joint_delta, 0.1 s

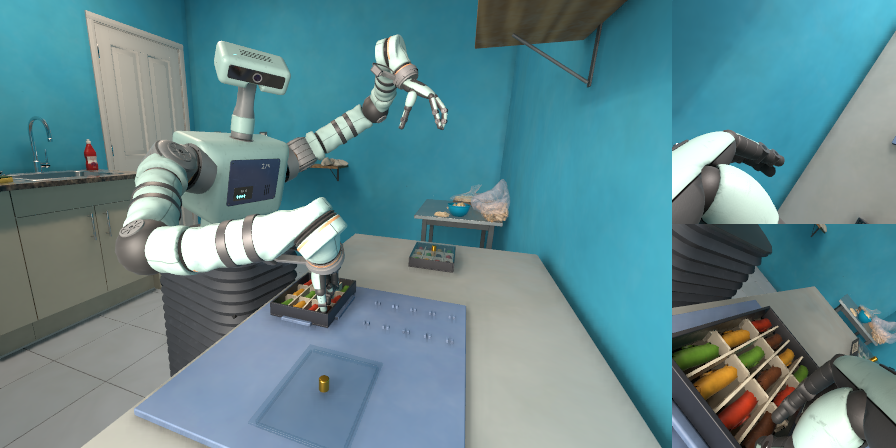R joints 62 49 -30 78 141 -117 -37, 542 -206 41, -2 5 -100, -34 94 5, 7, tips 13 26 105, 13 53 105, 5 37 62. L joints 130 67 -75 92 125 -107 89, 561 159 378, 0 0 -100, -100 0 0, 81, tips 13 10 103, 18 -89 104, 3 -90 105. Torso joints 161. Camera 868 -657 329, -55 80 -24, 82 57 2

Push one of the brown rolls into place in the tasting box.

R498497500496495501495501t500500500i500500500m500500499 L500499500499500500499500
